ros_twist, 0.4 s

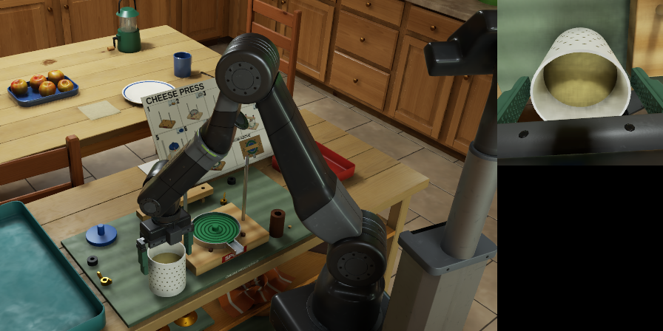R 363 308 94, 0 0 -100, 24 -97 0, 110. Base. Camera -659 626 1044, 75 -38 -54, -42 -91 6

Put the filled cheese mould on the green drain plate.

twist: {linear: {x: 0.000, y: 0.000, z: -0.001}, angular: {x: 0.00, y: 0.00, z: 0.00}}
gripper: {position: 0.085}
cmd_vel: {linear: {x: 0.000, y: 0.000}, angular: {z: 0.000}}
